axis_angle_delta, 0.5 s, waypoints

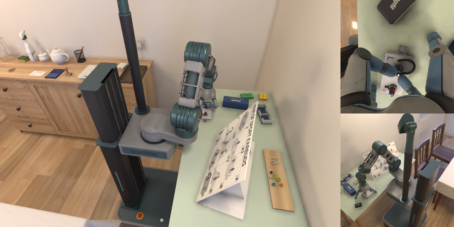R 297 314 15, 0 1 -100, 85 -52 0, 10, tips 0 -14 125, 98 0 156, 0 15 125, -99 0 155. Base. Camera 319 -704 864, -18 73 -66, 98 20 -5

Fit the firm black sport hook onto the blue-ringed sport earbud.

position: 0.0 0.0 0.6; rotation: -0.94 0.33 -0.04 0.2; gripper: 0.0; thumb: 0.0 0.4 -0.3; index: 0.0 0.0 0.0; middle: 0.0 -0.8 -0.5; ring: 0.1 0.0 0.1
base: 0.0 0.0 0.0
